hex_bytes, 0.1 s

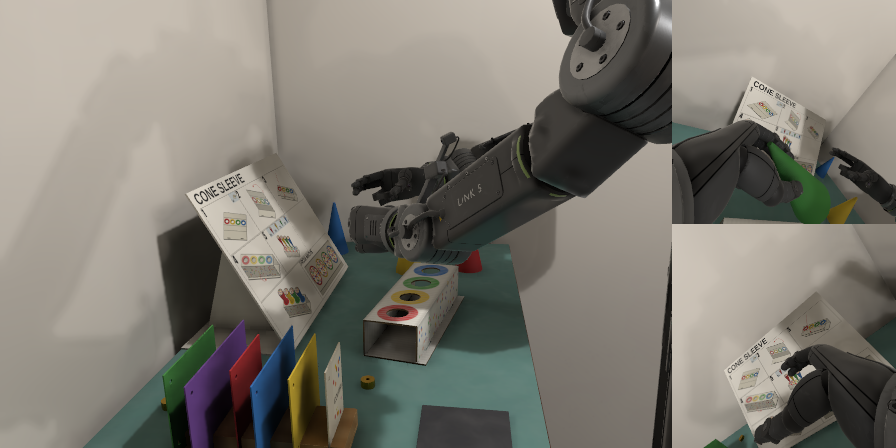R 62 222 1064, -59 13 -79, -80 2 60, 72, tips 13 -3 105, 20 82 106, 5 82 105, -8 33 56, -18 33 50. L 56 219 839, 24 25 94, 97 3 -26, 23, tips 13 -18 104, 20 -53 105, 5 -53 105, -9 -35 47, -18 -35 43. Base. Camera 440, -1 26 97, 100 5 0

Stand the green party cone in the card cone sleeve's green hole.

81E7E183E8258BC8111BD80080080080080080080080080080080080080080080081979285480A8E97F5E5A800800800800800800800800800800800800800800800800800800
